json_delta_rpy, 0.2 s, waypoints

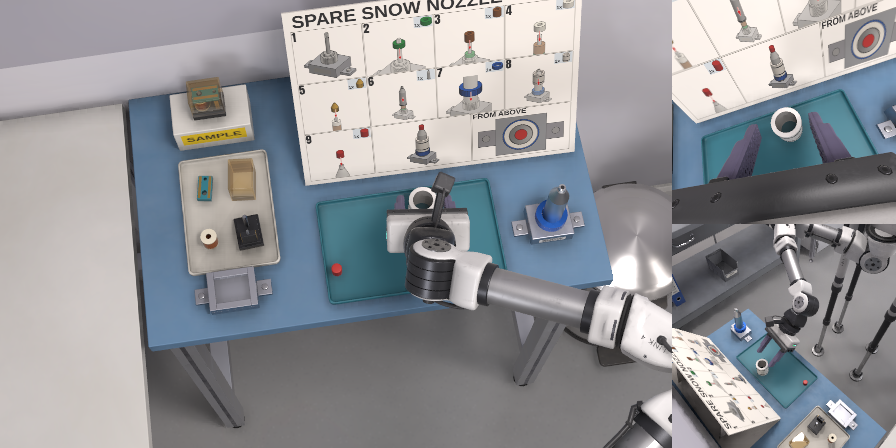R 773 -96 949, 66 -19 -72, -27 -96 0, 57. Camera 218 137 2465, 35 -6 -94, -28 -96 -4

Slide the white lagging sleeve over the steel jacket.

{"arm": {"position": {"x": 0.4, "y": -0.4, "z": -3.1}, "rotation": {"roll": 0.1, "pitch": -0.2, "yaw": 0.3}}}
